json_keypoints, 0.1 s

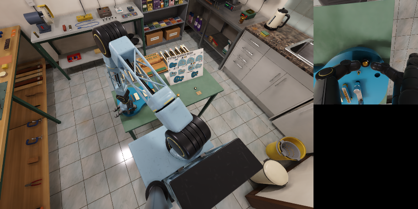R 584 157 60, 2 4 -100, 21 98 4, 24, tips 0 -25 158, 30 120 161, 0 23 160, -30 122 159. Camera -2 172 1111, 43 -23 -87, -48 -88 0
{"arm": {"points": [582.1, 152.5, 179.7, 579.5, 135.7, 58.9, 588.5, 178.9, 60.7], "thumb": [0.0, -25.0, 158.2], "index": [30.3, 119.8, 161.4], "middle": [0.0, 22.5, 160.0], "ring": [-30.3, 122.3, 159.1]}}

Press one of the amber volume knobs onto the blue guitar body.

{"arm": {"points": [582.1, 152.6, 180.6, 579.5, 135.5, 59.8, 588.6, 179.2, 61.6], "thumb": [0.0, -24.8, 158.3], "index": [30.3, 123.6, 158.2], "middle": [0.0, 22.6, 159.9], "ring": [-30.3, 124.1, 157.3]}}
